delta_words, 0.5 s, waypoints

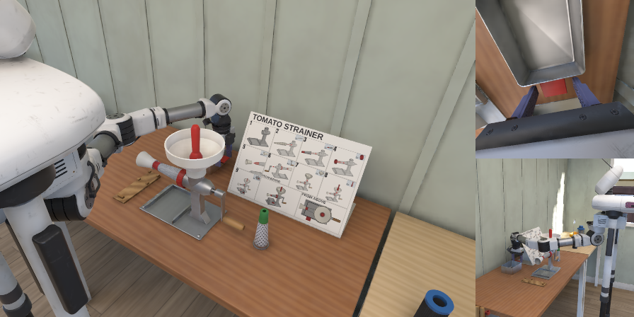R -28 758 1095, 7 100 -5, 53 1 85, 68. Base. Camera 814, 2 57 82, 100 -4 0

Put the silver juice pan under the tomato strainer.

R right 1 down 9 tipaway 0 close 40 B500500500
